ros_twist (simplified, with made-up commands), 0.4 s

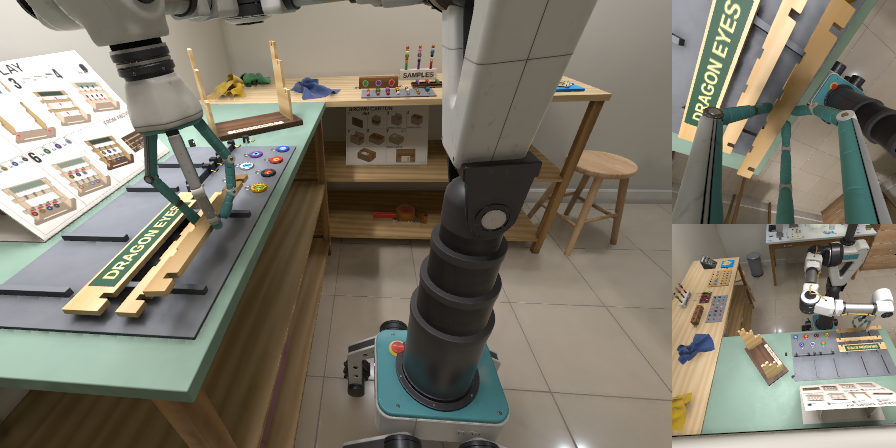R 411 59 886, -9 0 -100, -100 1 9, 27, tips 0 -26 199, 14 11 197, -11 11 198. Base. Camera 176 432 1143, 10 -81 -58, -99 -9 -5

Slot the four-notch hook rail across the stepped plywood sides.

twist: {linear: {x: 0.001, y: -0.001, z: 0.006}, angular: {x: 0.00, y: 0.00, z: 0.00}}
gripper: {position: 0.012}
thumb: {thumb_x: 0.000, thumb_y: 0.000, thumb_z: 0.000}
index: {index_x: 0.003, index_y: 0.000, index_z: 0.001}
middle: {middle_x: -0.003, middle_y: -0.004, middle_z: 0.000}
cmd_vel: {linear: {x: 0.000, y: 0.000}, angular: {z: 0.000}}
